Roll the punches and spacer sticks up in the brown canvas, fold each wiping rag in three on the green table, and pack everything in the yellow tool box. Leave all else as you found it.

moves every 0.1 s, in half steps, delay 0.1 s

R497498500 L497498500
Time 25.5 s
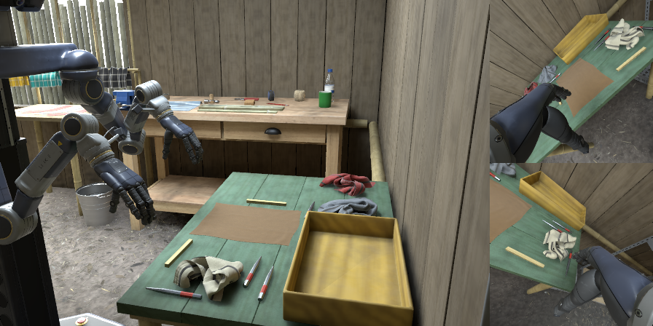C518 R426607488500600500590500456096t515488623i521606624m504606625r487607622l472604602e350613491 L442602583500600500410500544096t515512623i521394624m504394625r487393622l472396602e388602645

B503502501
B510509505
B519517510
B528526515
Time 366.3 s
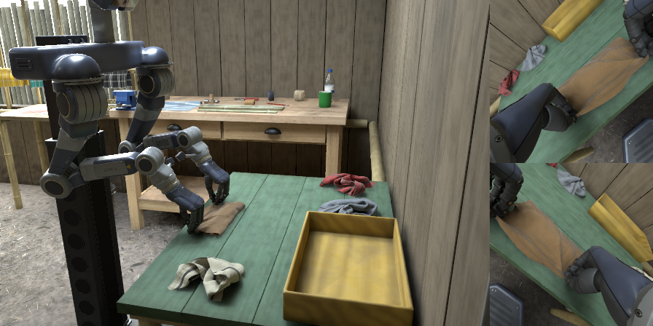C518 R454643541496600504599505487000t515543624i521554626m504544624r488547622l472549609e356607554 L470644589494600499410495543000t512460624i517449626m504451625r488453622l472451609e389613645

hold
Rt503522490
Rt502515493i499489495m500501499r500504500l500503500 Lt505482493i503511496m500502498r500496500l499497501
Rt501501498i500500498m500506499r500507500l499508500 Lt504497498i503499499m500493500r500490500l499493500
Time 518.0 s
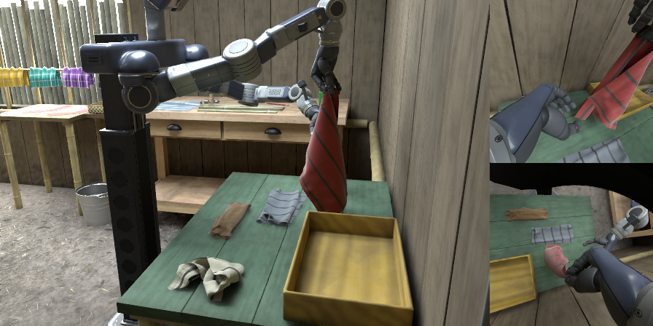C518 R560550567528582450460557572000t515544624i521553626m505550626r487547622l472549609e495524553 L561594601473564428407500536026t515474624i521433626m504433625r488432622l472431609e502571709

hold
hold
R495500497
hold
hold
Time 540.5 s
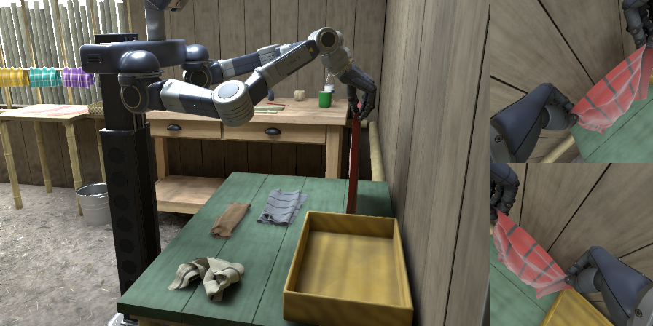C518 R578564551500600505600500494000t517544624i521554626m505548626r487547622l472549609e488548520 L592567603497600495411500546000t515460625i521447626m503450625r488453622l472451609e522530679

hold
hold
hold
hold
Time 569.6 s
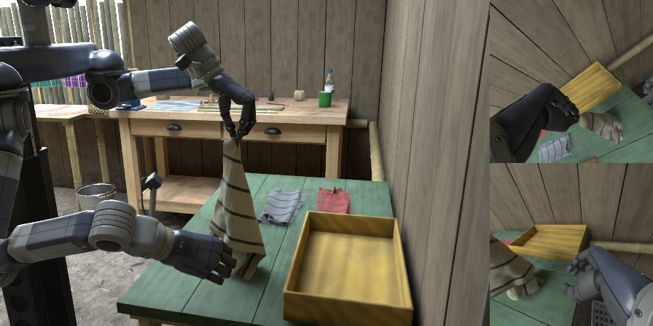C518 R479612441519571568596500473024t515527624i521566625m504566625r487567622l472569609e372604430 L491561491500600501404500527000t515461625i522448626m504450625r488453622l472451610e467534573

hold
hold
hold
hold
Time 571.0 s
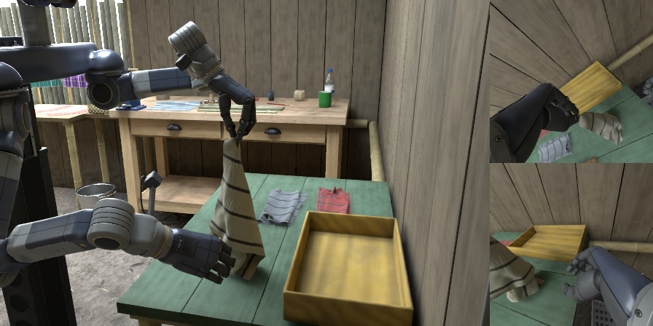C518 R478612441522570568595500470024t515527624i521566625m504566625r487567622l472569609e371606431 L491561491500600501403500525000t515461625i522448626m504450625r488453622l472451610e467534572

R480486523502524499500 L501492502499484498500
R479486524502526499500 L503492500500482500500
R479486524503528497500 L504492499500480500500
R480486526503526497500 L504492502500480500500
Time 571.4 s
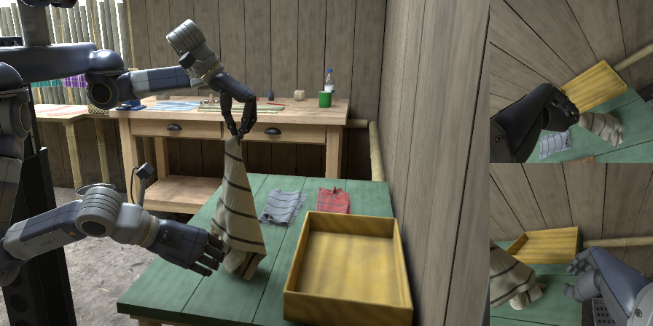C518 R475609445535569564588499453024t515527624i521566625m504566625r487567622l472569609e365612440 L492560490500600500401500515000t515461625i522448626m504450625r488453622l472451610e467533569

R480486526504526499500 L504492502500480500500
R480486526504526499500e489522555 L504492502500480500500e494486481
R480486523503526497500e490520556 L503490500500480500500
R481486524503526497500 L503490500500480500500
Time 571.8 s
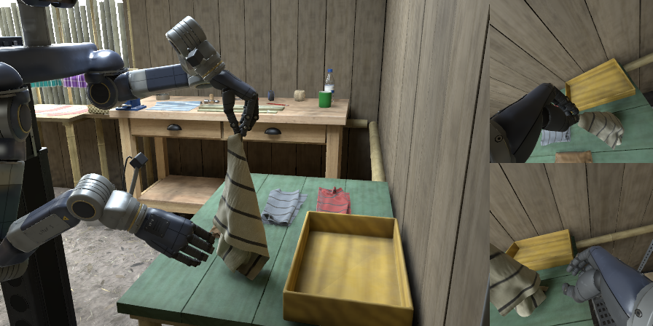C518 R471607450548566557577499436024t515527624i521566625m504566625r487567622l472569609e362617454 L494558490500600500400500499000t515461625i522448626m504450625r488453622l472451610e466531565

R483486526503526497500 L503492500500480500500
R484488527502526499500 L504492502499480498500
R488490529502528499500 L504492502499480498500
R492490531500528497500 L504490499500482500500
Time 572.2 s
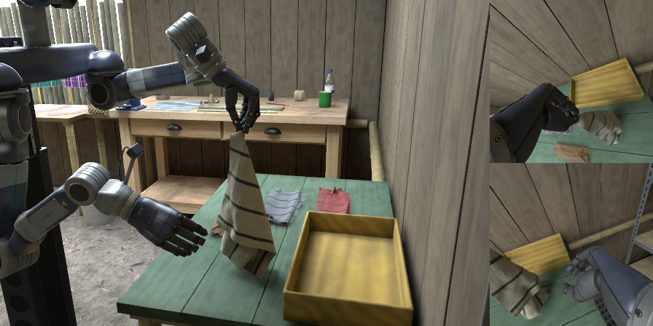C518 R468603455562564546560500420024t515527624i521566625m504567625r487567622l472569609e361621472 L495556490500600500402500482000t515461625i522448626m504450625r488453622l472451610e464529559

R494490529500526497500 L504490499500480500500
R494492529500526497500 L503492500500480500500
R494492529500528497500 L503492500502480499500
R495492531500528497500 L504492499502480499500
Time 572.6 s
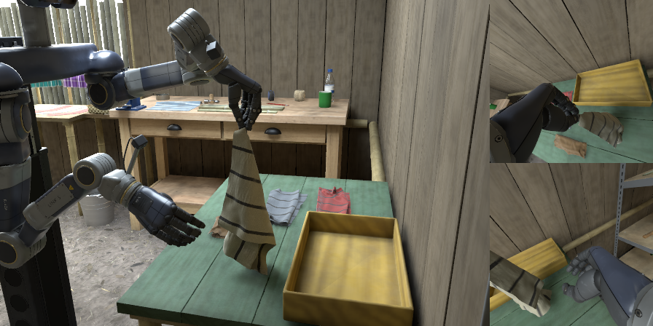C518 R467601461571562533542499409024t515527624i521566625m504567625r487567622l472569609e359621480 L496555489500600500405500468000t515461625i522448626m504450625r488453622l472451610e462527554

R494492529500526497500 L506492500500480500500
R494492529502526499500e528498417 L503492500500480500500
R495492528502528499500e556492390 L503492500499480498500
R495490528500528497500e578486403 L504492499499480498500e486482481
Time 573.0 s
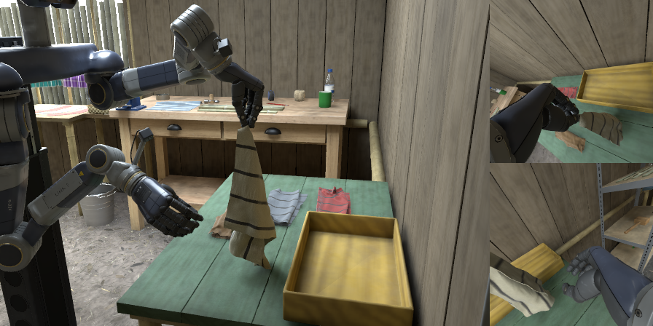C518 R467600467577561520526499403024t515527624i521566625m504567625r487567622l472569609e361621472 L497553489500600501411500455000t515461625i522448626m504450625r488453622l472451610e460526550

R495490528502528496500e585484434 L504492499500482500500e483476480
R497488530502528496500 L503490500500482500500e482478479
R498490531500526497500 L503492503500482500500e483482480
R497492530500522497500e566484509 L501494502500486500500e486486483
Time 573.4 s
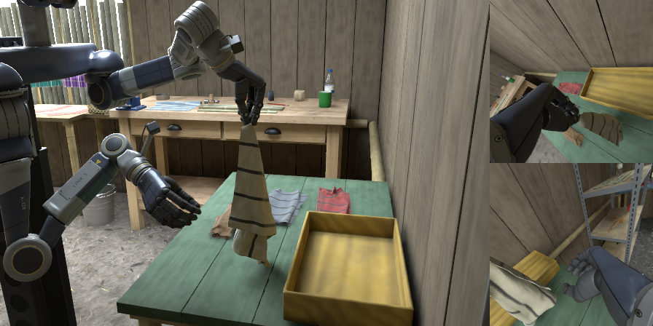C518 R466598472581559503505499400024t515527624i521566625m504567625r487567622l472569609e378617457 L499552488500600500418500443000t515461625i522448626m504450625r488453622l472451610e457522546

R497492524502518499500e544492523 L500494503500490500500
R496496517502512499500e524498521 L498496501
R497498508500506500500e509500513
Re501502507
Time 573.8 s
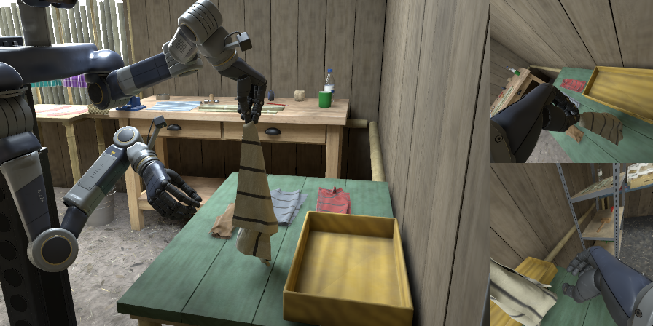C518 R466596476582557492490500400024t515527624i521566625m504567625r487567622l472569609e389615460 L499551488500600501423500437000t515461625i522448626m504450625r488453622l472451610e455520543

hold
hold
hold
hold
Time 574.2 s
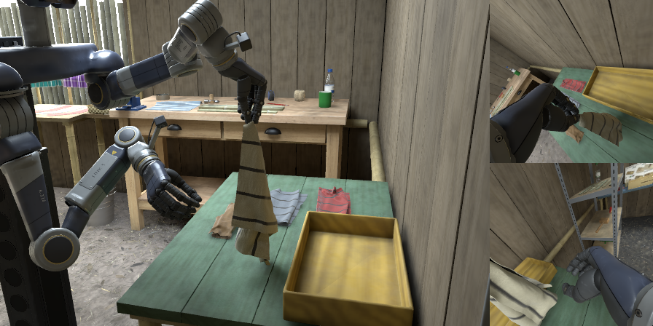C518 R466596476581557492490500401024t515527624i521566625m504567625r487567622l472569609e389615461 L499551488500600501423500437000t515461625i522448626m504450625r488453622l472451610e455520543

hold
hold
hold
hold
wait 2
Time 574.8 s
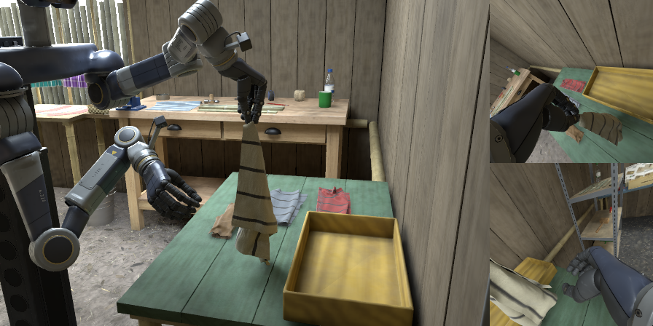C518 R466596476581557492490500400024t515527624i521566625m504567625r487567622l472569609e389615461 L499551488500600501423500437000t515461625i522448626m504450625r488453622l472451610e455520543

hold
hold
hold
hold
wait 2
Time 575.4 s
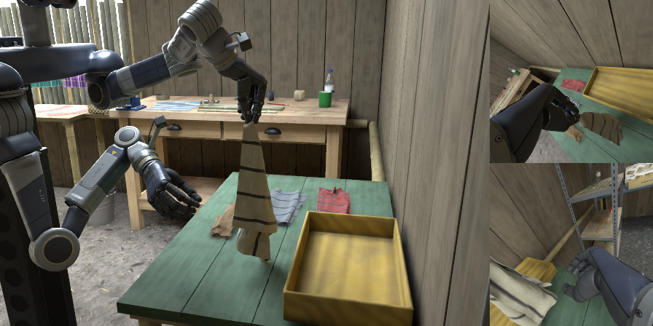C518 R466596476581557492490500400024t515527624i521566625m504567625r487567622l472569609e389615461 L499551488500600501423500437000t515461625i522448626m504450625r488453622l472451610e455520543

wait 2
R504500502e495502507
R514502501496498498500e493504514
R523506502492496499500e493506514
R533508501490494501500e499504511
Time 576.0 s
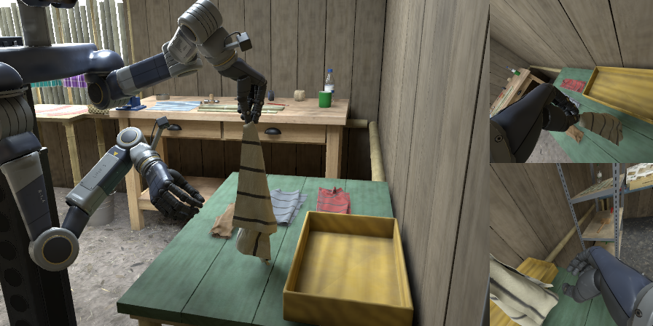C518 R468597476582557491491498400024t515527624i521566625m504567625r487567622l472569609e388616462 L499551488500600501423500437000t515461625i522448626m504450625r488453622l472451610e455520543

R540508500489494499500e507498505
R543508500489494499500
R543508500489494499500
R538510501492494499500
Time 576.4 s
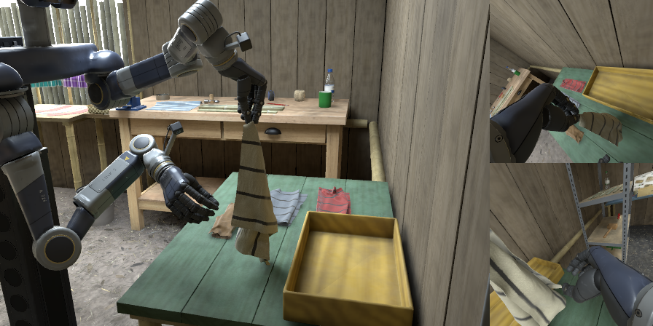C518 R478599476582556490496489401024t515527624i521566625m504567625r487567622l472569609e390615463 L499551488500600501423500437000t515461625i522448626m504450625r488453622l472451610e455520543

R533510501492496499500
R526510499
R521510500
R518510500
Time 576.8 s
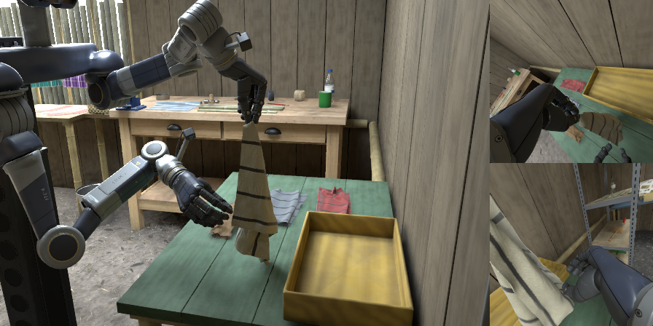C518 R484601476582556490498485401024t515527624i521566625m504567625r487567622l472569609e392615462 L499551488500600501423500437000t515461625i522448626m504450625r488453622l472451610e455520543

R517510498
R517512498
R516512500
R514510501
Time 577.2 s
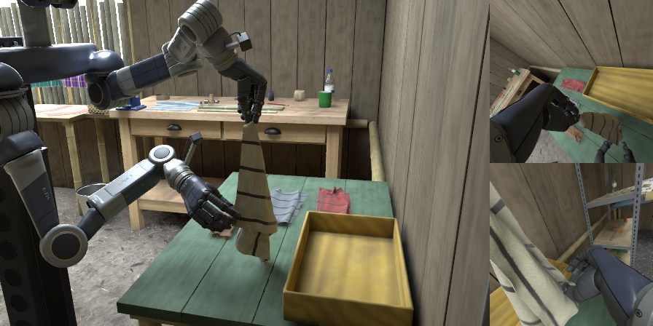C518 R489604475582556490498485401024t515527624i521566625m504567625r487567622l472569609e394614462 L499551488500600501423500437000t515461625i522448626m504450625r488453622l472451610e455520543

R511506501
R506504500
hold
hold
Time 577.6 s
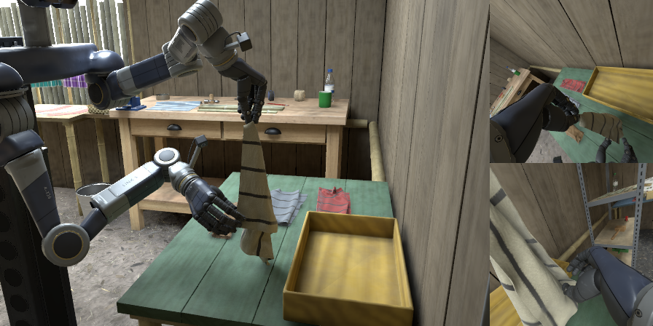C518 R491606475582556490498485401024t515527624i521566625m504567625r487567622l472569609e395613462 L499551488500600501423500437000t515461625i522448626m504450625r488453622l472451610e455520543

R498498501
hold
hold
hold
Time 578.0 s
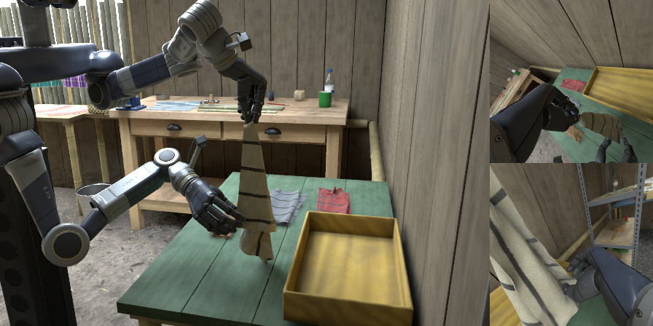C518 R491606475582556490498485401024t515527624i521566625m504567625r487567622l472569609e395613462 L499551488500600501423500437000t515461625i522448626m504450625r488453622l472451610e455520543

hold
hold
hold
hold
R500502500t500502500i500498500m500496500r500497500l500496500
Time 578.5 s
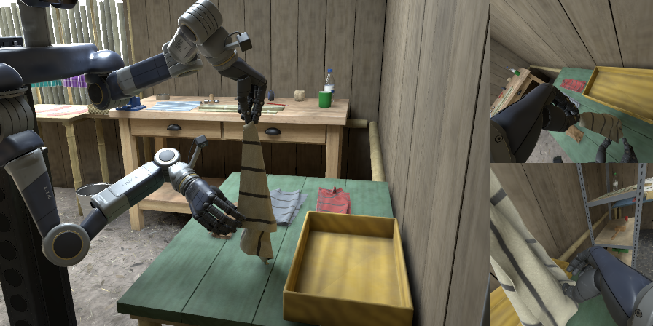C518 R491606475582556490498485401024t515527624i521566625m504567625r487567622l472569609e395613462 L499551488500600501423500437000t515461625i522448626m504450625r488453622l472451610e455520543

R503504500t500504500i500496500m500495500r500495500l500495500
R506506500m500495500r500495500l500494500
R506506500t500504500i500496500m500495500r500495500l500494500
Rt500503500i500496500m500495500r500495500l500494500
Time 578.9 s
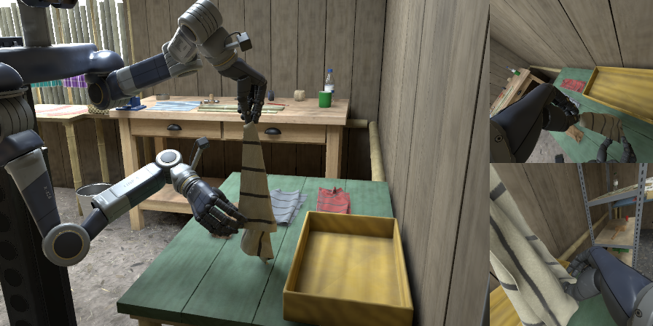C518 R492607475582556490498485401015t515531624i521562625m504561626r487561622l472563609e395613462 L499551488500600501423500437000t515461625i522448626m504450625r488453622l472451610e455520543

Rt500503500i500496500m500495500r500495500l501494500
Rt500503500i500496500m500494499r500495500l501494500
Rt500504500i500496500m500494499r500495500l500494500
Ri500495500m500495500r500494500l500494500
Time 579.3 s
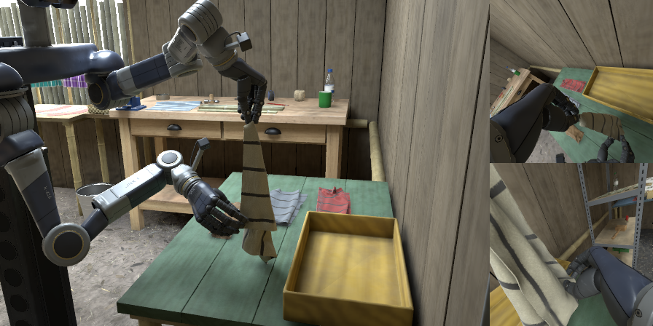C518 R493607475582556490498485401007t515535624i521558625m504555625r487556622l473556610e395613462 L499551488500600501423500437000t515461625i522448626m504450625r488453622l472451610e455520543

Rt500504500i500495500m500496500r500494500l500494500
Rt500504500i500495500m500496500r500494500
Rt500504500i500495500m500495500
Rt500505500i500494499
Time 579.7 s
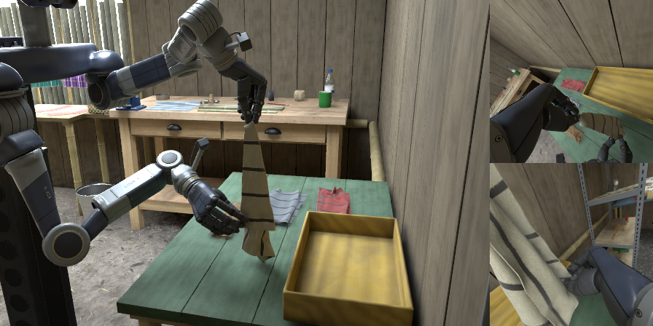C518 R492607475582556490498485401000t515537625i521553626m504549626r487548622l472549610e395613462 L499551488500600501423500437000t515461625i522448626m504450625r488453622l472451610e455520543

Rt500507500
Rt500505499i500496499m500498499
Rt500514495i499491497m500495498
Rt501524490i498485494m501492496
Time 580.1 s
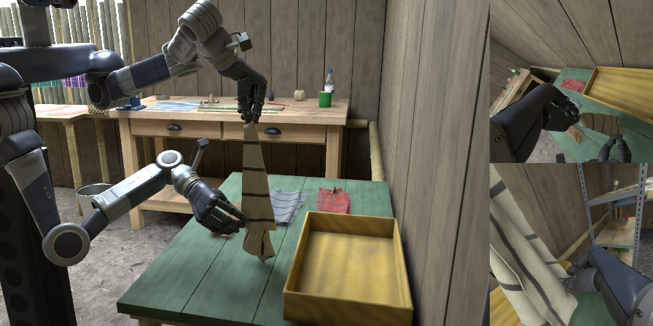C518 R492607475582556490498485401000t516538626i521551626m504548626r487547622l472549610e395613462 L499551488500600501423500437000t515461625i522448626m504450625r488453622l472451610e455520543

Rt502530486i498483492m501491495
hold
hold
hold
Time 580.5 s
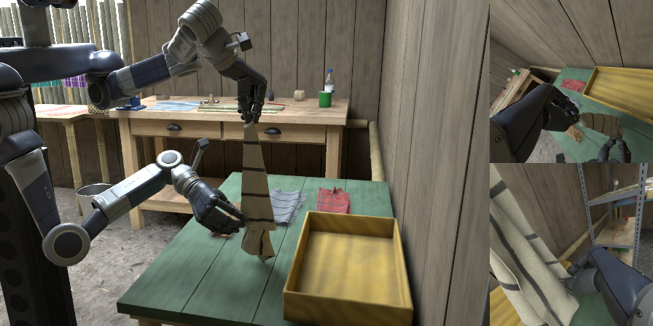C518 R492607475582556490498485401000t516540625i521552626m503546625r487547622l472549610e395613462 L499551488500600501423500437000t515461625i522448626m504450625r488453622l472451610e455520543

hold
hold
hold
hold
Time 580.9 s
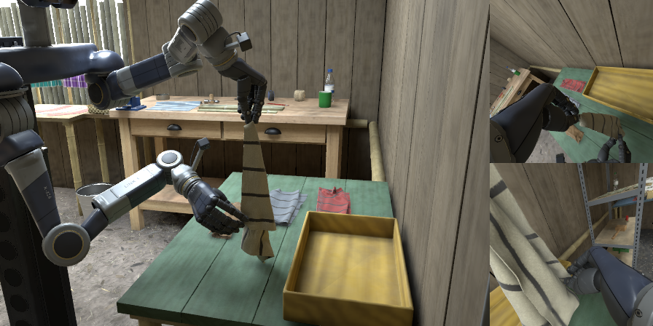C518 R492607475582556490498485401000t516540625i522552626m503546625r487547622l472549610e395613462 L499551488500600501423500437000t515461625i522448626m504450625r488453622l472451610e455520543

hold
hold
R498498501500498500500
R500496503498496501500 L498500504500502500500
R501496504497494503500 L501500507500506500500
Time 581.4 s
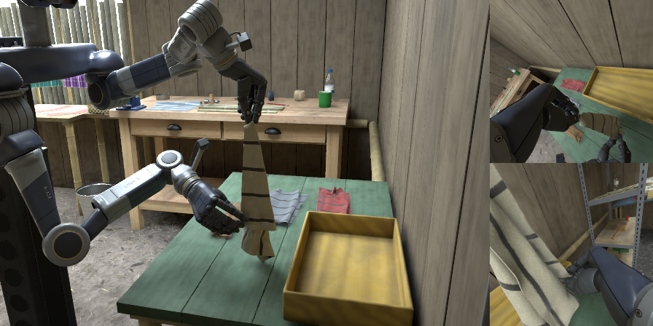C518 R493607475582556490498485401000t516540625i522552626m503546625r487547622l472549610e395613462 L499551488500600501423500437000t515461625i522448626m504450625r488453622l472451610e455520543

R502494506495494504500 L501500510499510498500
R501492504497492505500 L502502511497512500500
R503490503495488507500 L505502512498514501500
R503488500494486508500 L503502513500518500500
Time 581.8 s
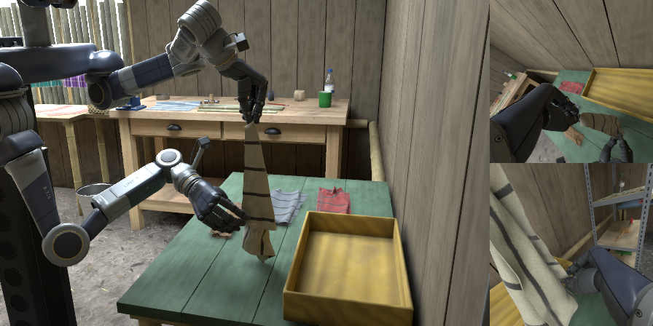C518 R493606476581558493504483402000t516540625i522552626m503546625r487547622l472549610e395613462 L500551490500600500419500442000t515461625i522448626m504450625r488453622l472451610e457520547

R503488497494486508500 L505504514499520498500e515496535
R502486496492484509500 L506504516499520498500
R503484495492482512500e501494480 L507504518498522501500
R503482492492480512500e504492478 L507504518498524501500
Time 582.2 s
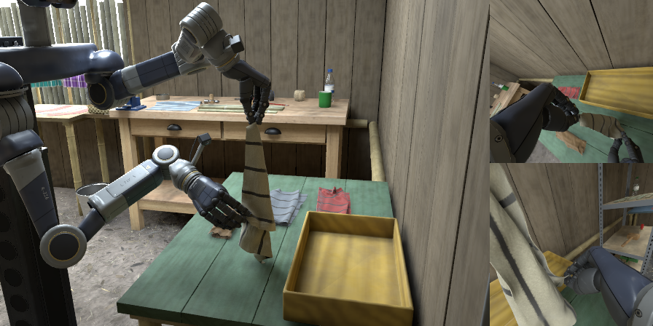C518 R494604475577563499516479404000t516540625i522552626m503546625r487547622l472549610e394613460 L502552493501600499411500454000t515461625i522448626m504450625r488453622l472451610e460520555

R505482490492480512500 L509506519497526500500
R504482489491478514500 L509506519499526498500
R504478486491476514500 L509506519499526498500
R503476482491476514500 L510506521497526500500
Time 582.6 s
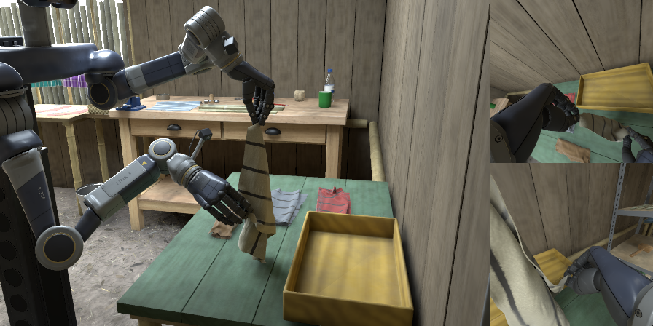C518 R495601473570571506533475409000t516540625i522552626m503546625r487547622l472549610e395611455 L504554496500600498404500472000t515461625i522448626m504450625r488453622l472451610e463521565

R503474479489476515500 L510506521498528501500
R503474479489476515500 L510506521500528500500
R504470478489474515500 L510508521499526498500e504510544
R503466476489474518500i497482492 L510508521497526500500e503510543
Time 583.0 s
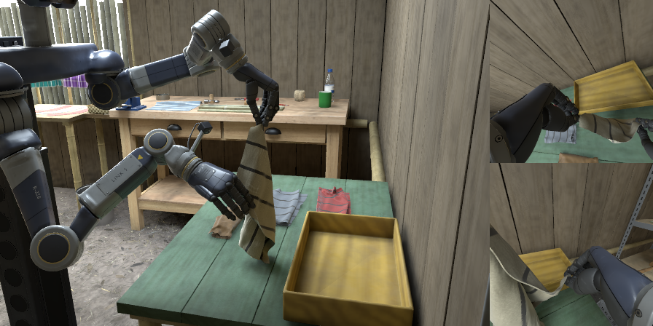C518 R496596469560579512552473419000t516541625i522552626m503546625r487547622l472549610e397609450 L507556500500600498400499492000t515461625i522448626m504450625r488453622l472451610e465524575

R503462476489474518500t503527488 L509506519497526500500
R504460480488474516500 L510506518497524500500
R505456482489474515500 L510508518500524500500
R505454485489474515500 L510508518500522500500
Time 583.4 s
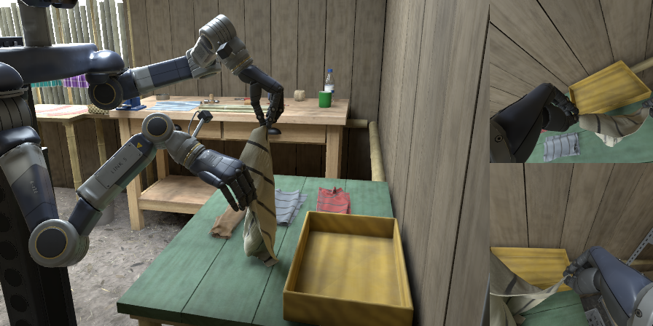C518 R497589464547587516570475433000t517541624i525552626m503546625r487547622l472549610e402602442 L509557504499600496401500511000t515461625i522447626m504450625r488453622l472451610e465527584

R507454486489474515500e535444464 L509506516497520500500
R506454489490474516500 L509506516497518500500
R508454493490474516500 L507506515499516498500
R509454498489476515500 L508508512500512500500
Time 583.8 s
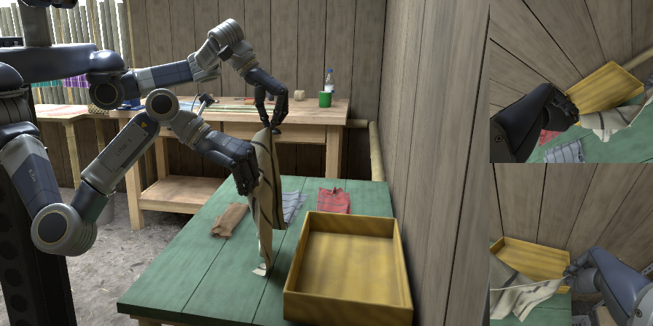C518 R498578461531594516586480452000t517542624i525552626m503546625r487547622l472549610e411587434 L512559508499600495404500528000t515461625i522447626m504450625r488453622l472451610e465531591

R507456499489478515500 L506506510500510500500
R507460499491478514500 L505506509500508500500
R507464499492478512500 L505506506
R506468500492480512500 L505506503
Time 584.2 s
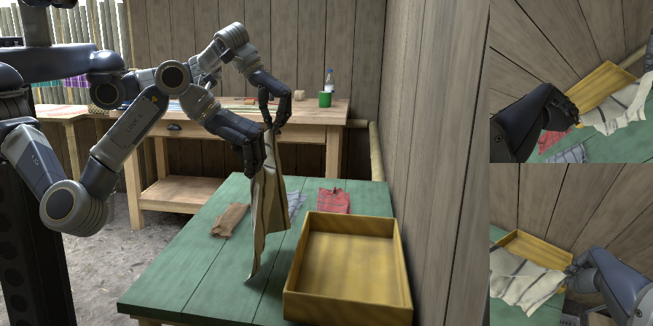C518 R500570460519597514593486467000t517542624i525552626m503546625r487547622l472549610e417579432 L514561510498600495406500535000t515461625i522447626m504450625r488453622l472451610e465533593

R506470500492482509500 L504504505
R504474499492484509500 L503504503
R504476499494484508500 L501504502
R503480500494486508500 L502502499
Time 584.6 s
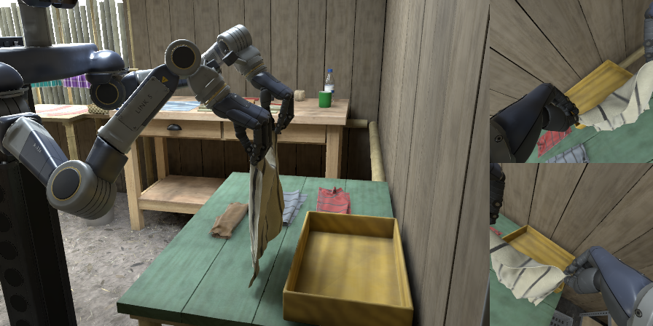C518 R501564460509599510598493481000t517542624i525552626m503546625r487547622l472549610e421569432 L515562510498600495406500535000t515461625i522447626m504450625r488453622l472451610e465534593

R503484500495488507500 L500502497e500498497
R503486500497490505500 L499502498e500496497
R501488502497492505500
L498500501
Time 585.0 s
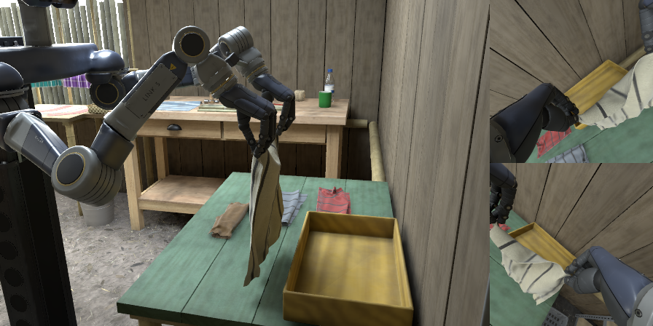C518 R502561460503600507600498491000t517542624i525552626m503546625r487547622l472549610e424564433 L516563510498600495406500535000t515461625i522447626m504450625r488453622l472451610e465534593

R498496501498498501500i494482492
hold
hold
R497498500
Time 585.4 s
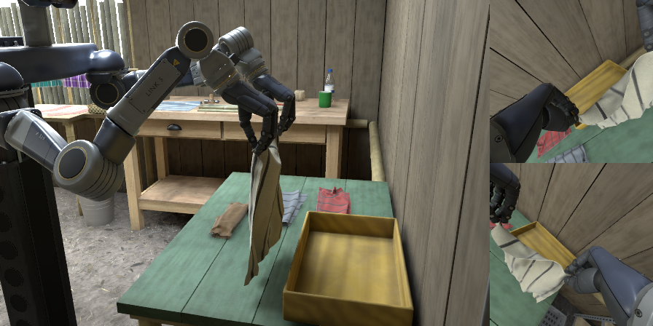C518 R502560460501600506600500494000t517543624i526552626m503546625r487547622l472549610e425562433 L516563510498600495406500535000t515461625i522447626m504450625r488453622l472451610e465534593

hold
hold
hold
hold
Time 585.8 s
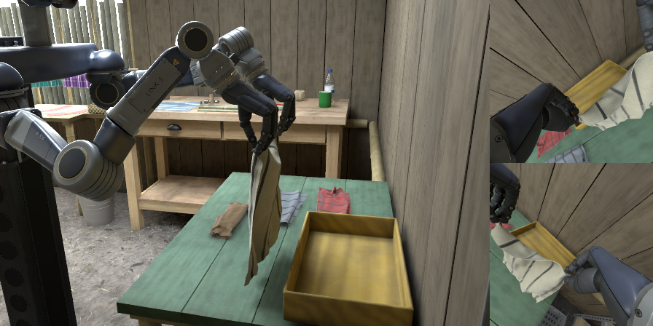C518 R502560460501600506600500493000t517543624i526552626m503546625r487547622l472549610e425562433 L516563510498600495406500535000t515461625i522447626m504450625r488453622l472451610e465534593

R497498500 L497498500
hold
hold
R497500500
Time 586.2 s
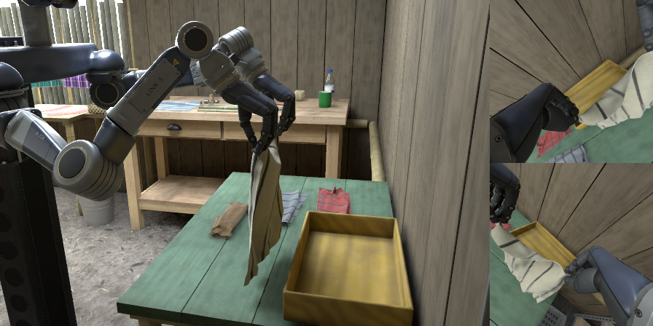C518 R502560460501600506600500493000t517543624i526552626m503546625r487547622l472549610e425562433 L516563510498600495406500535000t515461625i522447626m504450625r488453622l472451610e465534593

hold
hold
hold
hold
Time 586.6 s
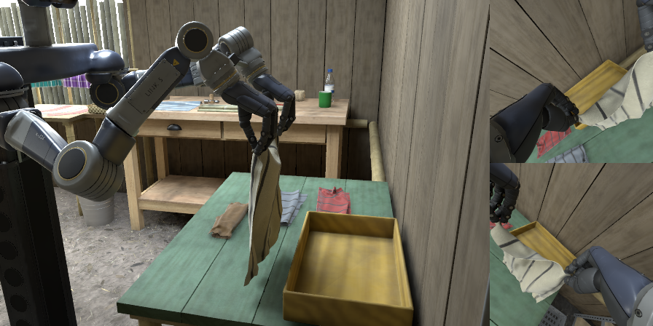C518 R502560460501600506600500493000t517543624i526552626m503546625r487547622l472549610e424562433 L516563510498600495406500535000t515461625i522447626m504450625r488453622l472451610e465534593

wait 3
L497500500
R499500498 L500502500
R505504493 L504506502
R509510489 L510510505
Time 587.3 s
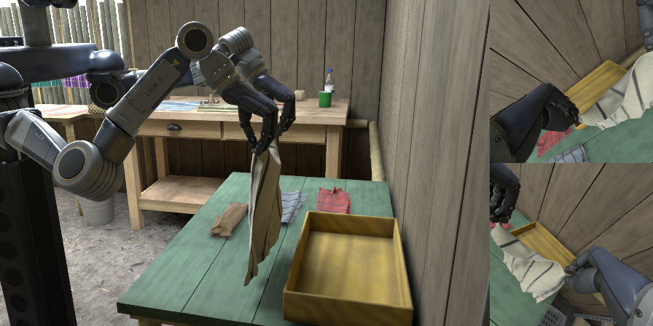C518 R502560460501600506600500494000t517543624i526552626m503546625r487547622l472549610e424562433 L516564510498600495406500535000t515461625i522447626m504450625r488453622l472451610e465534593

R511516488 L514516504
R511518488 L515522505
R506522492 L508524503
R500526497 L501526504
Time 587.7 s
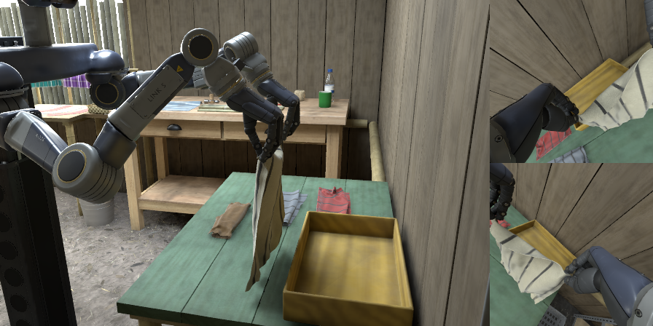C518 R505563457501600506600500494000t517543624i526552626m503546625r487547622l472549610e424563433 L519567510498600495406500535000t515461625i522447626m504450625r488453622l472451610e466536593

R494526500e490518495 L494526502
R490526504e489518494 L489526502
R483524504 L483524504
R478522506 L477522507
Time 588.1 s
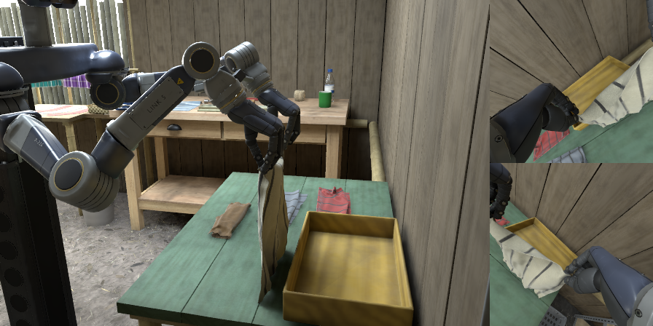C518 R504570457501600506600500493000t517543624i526552626m503546625r487547622l472549610e421569432 L519574511498600495406500535000t515461625i522447626m504450625r488453622l472451610e466540595

R477520507 L475520508e496506517
R474518507 L475518508
R474518507 L474518507
R474518507 L474518507
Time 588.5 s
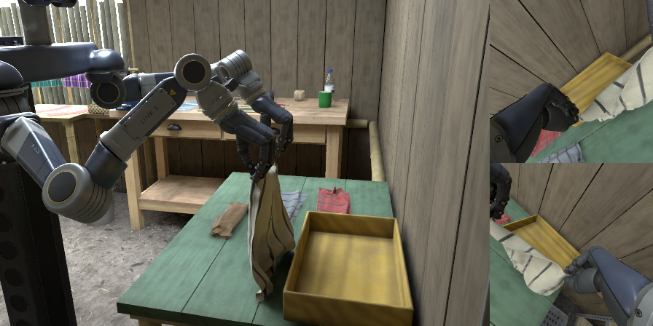C518 R499574458501600506600500493000t517543624i526552626m503546625r487547622l472549610e418574431 L514578512498600495406500535000t515461625i522447626m504450625r488453622l472451610e465542599

R474516507 L474518507
R473518508 L474518507
R473518508 L473516508
R473518508 L473516508
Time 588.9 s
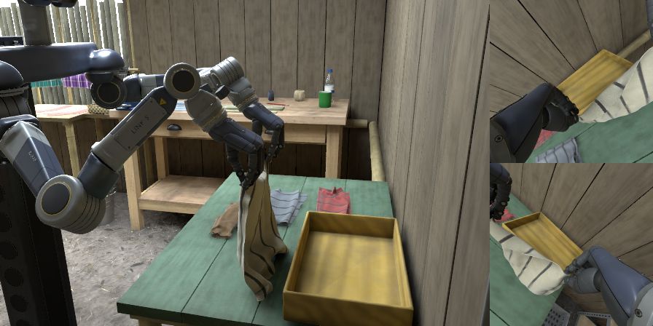C518 R494579460501600506600499493000t517543624i526552626m503546625r487547622l472549610e414579430 L509583514499600495406500535000t515461625i522447626m504450625r488453622l472451610e464544602

R474518507 L474518507
R474518507 L475518508e496506514
R474518507 L475518508e496504511
R475518508 L474518507
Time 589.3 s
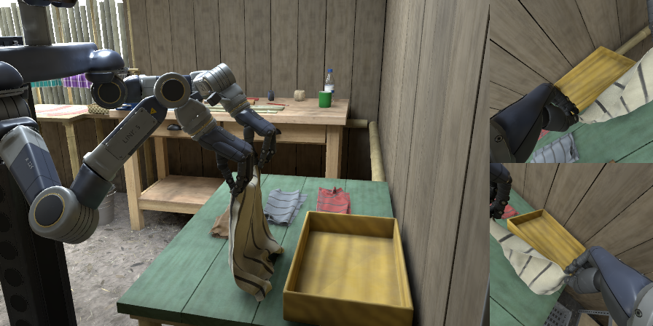C518 R489583461501600506600499493000t517543624i526552626m503546625r487547622l472549610e411584430 L503587516499600495406500535000t515461625i522447626m504450625r488453622l472451610e463546605

R476518505 L476518505
R474520507 L474520507
R474520507e479514497 L474520507
R477518507e480514499 L476518505
